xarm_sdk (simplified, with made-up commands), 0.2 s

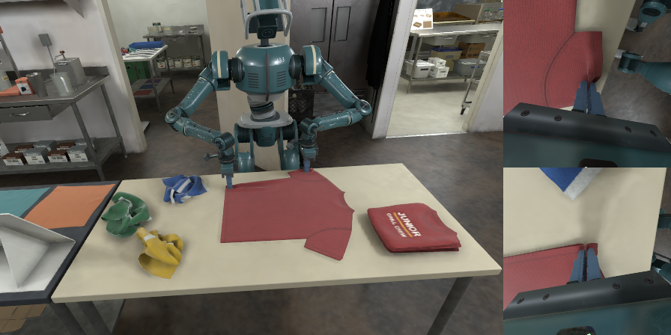R 452 -199 820, 1 0 -100, -100 0 -1, 4. L 367 150 821, 0 0 -100, -100 1 0, 4. Base. Camera 1442 -120 1524, -85 2 -53, 5 100 -5
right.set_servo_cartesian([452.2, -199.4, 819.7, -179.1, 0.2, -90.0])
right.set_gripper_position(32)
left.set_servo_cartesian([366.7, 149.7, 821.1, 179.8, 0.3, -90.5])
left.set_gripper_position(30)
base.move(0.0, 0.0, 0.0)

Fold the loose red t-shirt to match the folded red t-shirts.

right.set_servo_cartesian([430.0, -199.4, 820.4, -179.7, -0.2, -89.9])
right.set_gripper_position(0)
left.set_servo_cartesian([344.5, 150.3, 822.8, 179.6, 0.3, -90.6])
left.set_gripper_position(0)
base.move(-0.1, -0.1, 0.0)
